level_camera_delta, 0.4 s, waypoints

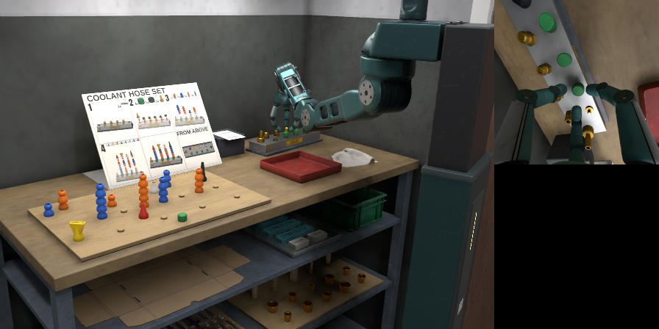R 156 459 1904, 4 99 16, -15 16 -97, 38, tips 0 -27 153, 23 13 152, -25 15 154. Base. Camera 548, 1 31 95, 100 -2 0

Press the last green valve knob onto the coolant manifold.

R439476435500491501499t500500500i500501500m501499499 B500500500
